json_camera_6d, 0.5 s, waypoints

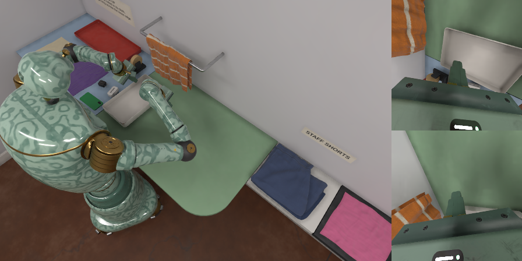R -130 -125 1157, 28 20 94, -60 80 1, 0. L -324 -269 1243, 29 18 94, -59 80 3, 0. Base. Camera 1129, -1 -51 -86
{"right": {"position": [-0.130, -0.125, 1.157], "rotation": [0.747, 0.568, -0.344, -0.601, 0.799, 0.015], "gripper": 0.000}, "left": {"position": [-0.324, -0.269, 1.243], "rotation": [0.750, 0.565, -0.344, -0.593, 0.805, 0.030], "gripper": 0.000}, "base": [0.000, 0.000, 0.000]}

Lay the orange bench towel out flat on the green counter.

{"right": {"position": [-0.126, -0.124, 1.156], "rotation": [0.764, 0.548, -0.340, -0.573, 0.819, 0.029], "gripper": 0.032}, "left": {"position": [-0.326, -0.272, 1.243], "rotation": [0.732, 0.588, -0.344, -0.607, 0.792, 0.061], "gripper": 0.032}, "base": [0.000, 0.000, 0.000]}
